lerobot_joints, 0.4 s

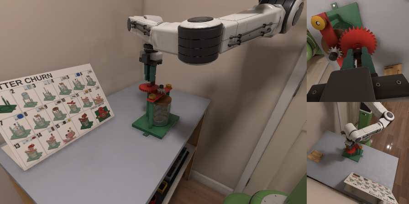R joints -72 77 89 106 -78 -95 -118, 737 132 233, 0 0 -100, 100 -7 0, 19. Torso joints 580. Base. Camera 359 724 472, 45 -76 -46, -84 -53 6
{"j1.pos": -72.3, "j2.pos": 77.0, "j3.pos": 88.7, "j4.pos": 105.7, "j5.pos": -77.7, "j6.pos": -94.7, "j7.pos": -118.5, "grip.pos": 20, "t1.pos": 580.3, "forward.pos": 0.0, "left.pos": 0.0, "turn_left.pos": 0.0}

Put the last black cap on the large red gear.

{"j1.pos": -72.4, "j2.pos": 76.0, "j3.pos": 89.6, "j4.pos": 105.5, "j5.pos": -76.5, "j6.pos": -94.1, "j7.pos": -118.3, "grip.pos": 0, "t1.pos": 580.3, "forward.pos": 0.0, "left.pos": -0.1, "turn_left.pos": 0.0}
